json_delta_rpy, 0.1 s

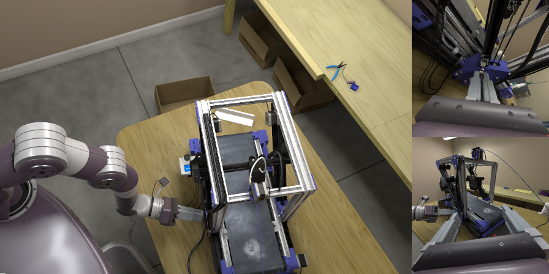R 262 -293 223, 96 27 -7, 28 -94 22, 94. L 426 -90 89, 66 -71 -25, -38 -60 71, 8. Camera 205 -322 1173, 35 35 -87, 75 -67 3

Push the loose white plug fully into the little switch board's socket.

{"left": {"position": {"x": 2.5, "y": 0.5, "z": 1.3}, "rotation": {"roll": 0.0, "pitch": -0.2, "yaw": -0.5}, "grip": 0.06}}
